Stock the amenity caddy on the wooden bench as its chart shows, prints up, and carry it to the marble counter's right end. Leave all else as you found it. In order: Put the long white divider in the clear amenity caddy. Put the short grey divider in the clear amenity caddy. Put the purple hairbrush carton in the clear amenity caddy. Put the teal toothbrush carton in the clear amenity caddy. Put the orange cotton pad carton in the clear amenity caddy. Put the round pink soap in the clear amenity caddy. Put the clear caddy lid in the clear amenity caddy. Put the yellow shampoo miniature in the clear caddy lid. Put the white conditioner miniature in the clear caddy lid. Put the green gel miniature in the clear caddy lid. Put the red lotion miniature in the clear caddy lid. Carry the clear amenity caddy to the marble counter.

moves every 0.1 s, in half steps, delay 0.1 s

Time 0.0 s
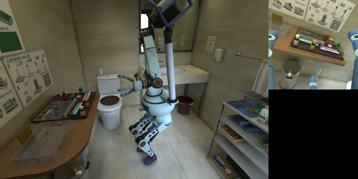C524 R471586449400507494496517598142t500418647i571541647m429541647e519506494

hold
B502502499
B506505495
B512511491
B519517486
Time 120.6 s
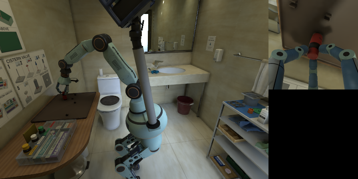C524 R349610487467594506490503401024t500480647i519510647m483510647e446514465

Rt500503500i495498500m501500500
Rt500500499i498499500
Rt500504497i495497497m508496496
Rt500509496i491494494m513492493
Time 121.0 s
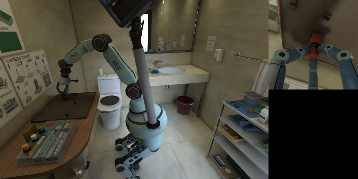C524 R349610487467594506490503401021t500482647i516510647m483510648e446514465

hold
R500498500m510493495
R498486499i491495496
R500474497
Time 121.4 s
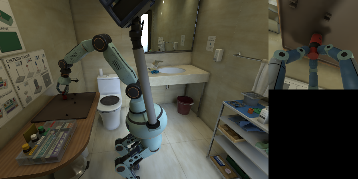C524 R349610487467594506490503401019t500483647i516509646m486509646e446514465

R503464490500498500500
R506458479500496500500
R512462458500492497500
R517470435500488497500
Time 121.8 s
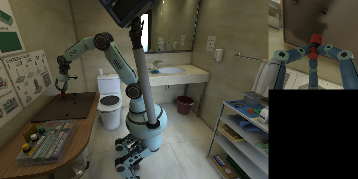C524 R350602483467594506492503400019t500483647i516509646m486509647e449512463

R522480416498484499500
R526490404500480497500
R525492401500480497500t500508496i490494495m510493495
R525494401500478497500t500509496i488493494m511492494
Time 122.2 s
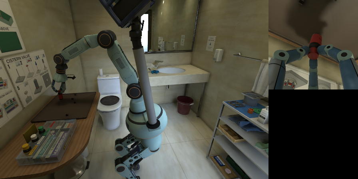C524 R355598464468595502505503400019t500483647i516509646m486509647e455509459

R527494402500476497500t500511495i487492493m513491493
R527492402498476496500
R525492401498476496500i487492493
R524494403498476496500
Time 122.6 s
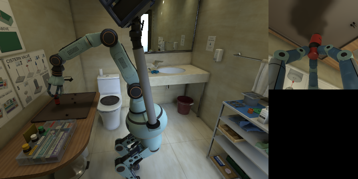C524 R361596443470595497522503403018t500483646i516509646m486508646e460507455

R525492401500476497500
R524492403498478499500
R525492401497478498500
R524492403500478497500
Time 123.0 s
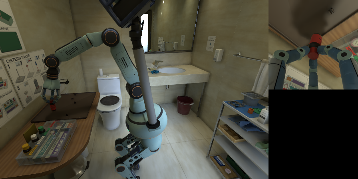C524 R366595421473596492539503408018t500483646i516509646m486508646e461506452

R526492404500480497500
R525496408500484497500t500509496i489493494m511492494
R519500422498488499500t500510495i487492493m512491493
R515506441498490499500t500508496i491494495m509493495
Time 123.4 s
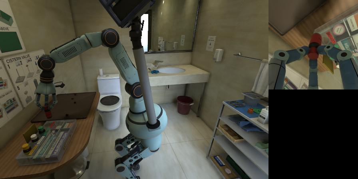C524 R372594401476596489551503414018t500483646i516509646m486508646e460507448

R509516464
R505524484498496499500t500508497
R502516494
hold
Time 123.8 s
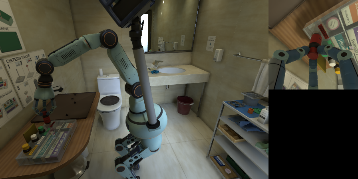C524 R374597394477597487555502416018t500483647i516509646m486508646e458509445

R500500500
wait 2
R497502498503500500500
R495504496506500502500
R497508498504500501500
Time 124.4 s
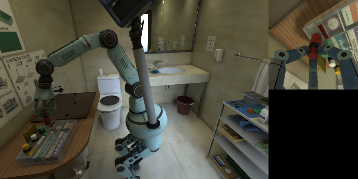C524 R373598393477597488555502416018t500483647i516508646m486508646e457509444

R500512500
R499518502
R500522500
R500526500m508493496
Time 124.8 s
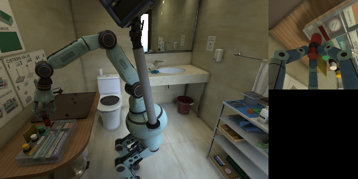C524 R373600393477597490555504417018t500483647i516508646m486508646e456510443

R500532500
R500534500
R500530500
R500520500
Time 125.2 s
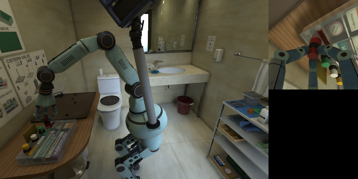C524 R373607393477597490555504417019t500483647i515509646m485508647e454511442

R500514500
hold
R500502500
hold
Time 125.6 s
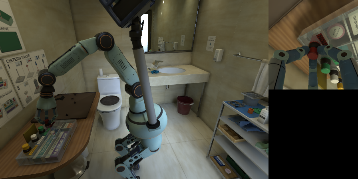C524 R373610393477597490555504417019t500483647i515509646m485508647e453512442

hold
Rt500505498i496497498m505497498
Rt500501500i499500500m501500500
Rt500498500i502501500m498501500
Rt500496500i503502500m496502500
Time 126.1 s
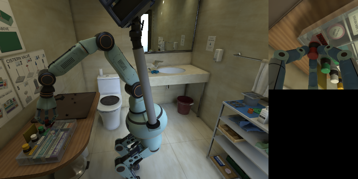C524 R373610393477597490555504417020t500482647i516509647m485509647e453512442

R500500500t500489499i509505499m490505499
Rt500485499i513508500m487508499
Rt500489500i510506501m490506500
hold
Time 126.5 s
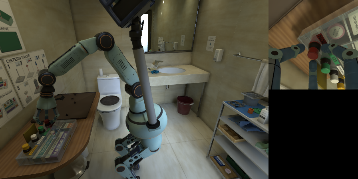C524 R373610393477597490555504417043t500470646i525515646m475514646e453512442

Ri502501500
hold
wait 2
R500490500
R500476500
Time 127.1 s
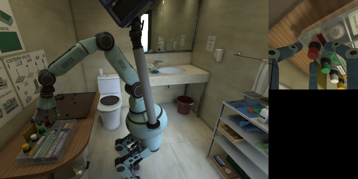C524 R373610393477597490555504417050t500467647i529517646m472516647e453512442

R501466496497514500500
R502466491493536500500
R501472488490550497500
R501478486487554497500
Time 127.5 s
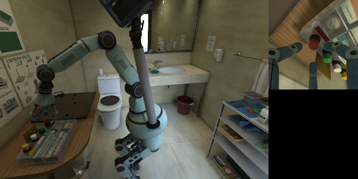C524 R373603392475596490539501408050t500467647i529517646m472516647e455510442

R501482483487556497500
R503484480487556497500
R501488478486556499500
R500490480486556499500
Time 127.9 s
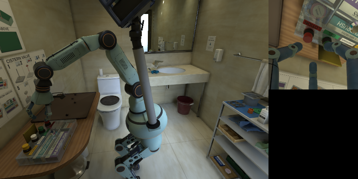C524 R373599388473596492498491400050t500467647i529517646m472516647e456510441

R500492480486554499500
R501492478484554501500
R503494480484554501500
R503494480484556501500
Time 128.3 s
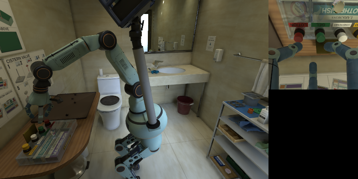C524 R373597383470595493458480411050t500467647i529517646m472516647e456511440

R501494478484554501500
R501494478483554499500
R501496478482554501500
R501496476482554501500
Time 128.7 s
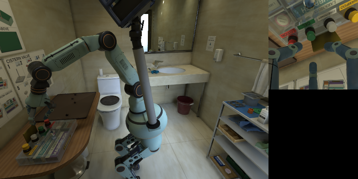C524 R374596379467594495426471439050t500467647i529517646m472516647e456511438

R501496476482554501500
R501498473482554501500
R502504474483546502500
R502516481487536500500
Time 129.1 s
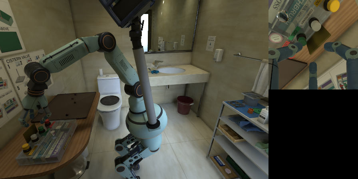C524 R374596373465593496409465477050t500467647i529517646m472516647e456512435

R502518491492522501500
R501508496
R501500498500502500500
hold
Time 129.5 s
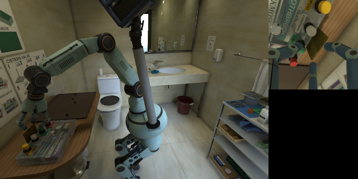C524 R374598371463593497407463491050t500467647i529517646m472516647e455513433

hold
Rt500504501i507504501m493504501
Rt500506500
Rt500513495i507504501m493505501
Rt500513495i507504501m493505501
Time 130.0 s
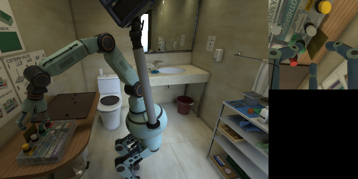C524 R374598371464593497407463491055t500470647i533519647m467518647e455513433

Rt500512495i507504501m493505501
Rt500512494i507504501m493504501
Rt500512493i507504500m492504500
Rt500511493i507504500m492504500
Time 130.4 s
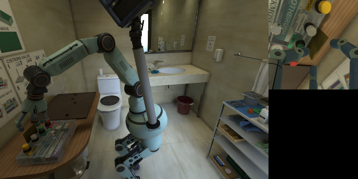C524 R374598371464593497407463491057t500485641i541524648m459524649e455513433

Rt500509494i507504500m492504500
Rt500508495i507504499m493504499
Rt500507496i507504499m493504499
Rt500506497i507504499m494504499
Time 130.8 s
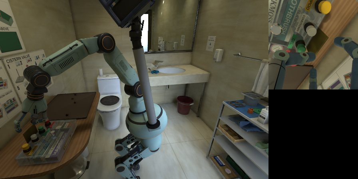C524 R374598371464593497407463491061t500498633i549528648m451528649e455513433

R500502500499500502500t500515490i508504499m493504499
R499514502499500504500t500514490m495503499
R497526500498500509500t500514489
R497538500499500514500t500513488
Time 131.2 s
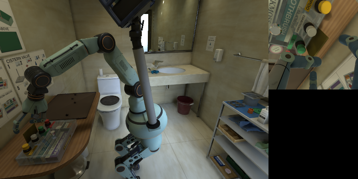C524 R374599372462593497408462491079t500512624i557533647m443533647e455513433

R497544500498500519500t500512488
R496546499497500520500t500509486
R496548499497500520500t500504491
R493548500499500514500t500501495
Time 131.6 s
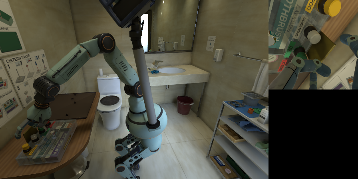C524 R373608372451587495413451492091t500526610i558533647m442533647e455514432

R491546498t500500497
R488536499t500500497
R486526499499500502500t500500497
R490514500t500500496
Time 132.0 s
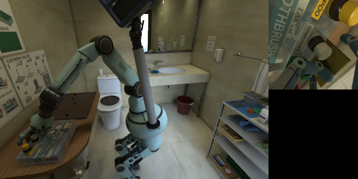C524 R371618371446584495417445492092t500528604i558533647m442533647e452516429

Rt500498498
Rt500496500
R500500500t500495502
Rt500499499i491495500m508495500
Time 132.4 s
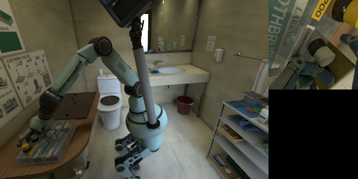C524 R369619371445583495417445493090t500526599i558533647m442533647e451517428

Rt500501502i483491501m517490501
Rt500505496i483491501m517490501
Rt500504498i483491500m517491500
Rt500501497i485491499m515491499
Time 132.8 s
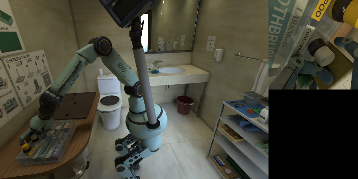C524 R370619371445583495417445493070t500526600i545526648m455526648e451517428

Ri488493499
Ri486492498m512493498
Ri485491497m515491497
Ri484491496m516491496
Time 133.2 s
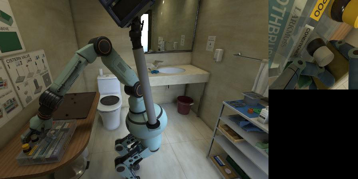C524 R369619371445583494417445493056t500527597i535520647m465520648e451517428

Ri484491496m516491496
Rt500498498i484491496
Rt500497499i484492496m516491496
hold
R504500501t500502503i494499500m504499500
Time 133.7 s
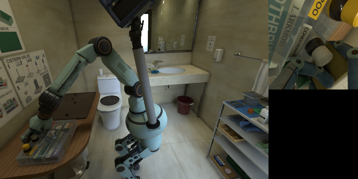C524 R369619371445583494417445493049t500524595i533518646m468517647e451517428

R504492501i491499500m506499500
R504484501t500503503i489498499m508499499
R503470500t500503503i485496498m512497498
R502458501t500504503i483495497m515494496
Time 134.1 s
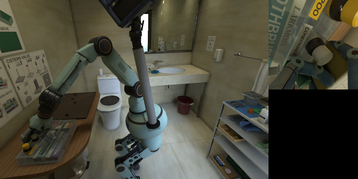C524 R369618371445583495417445493053t500526597i534520648m467520648e451517429

R502444501501500498500t500505504i483492496m516491496
R504426501502500494500
R506418502500500493500
R509420504500500493500
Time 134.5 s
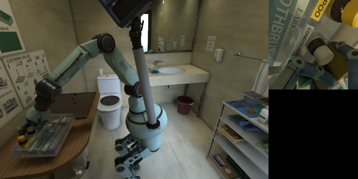C524 R369605371445583495417445492056t500528596i533523648m467523648e455514432

R516430509
R523440515502500494500
R533454525
R540466530
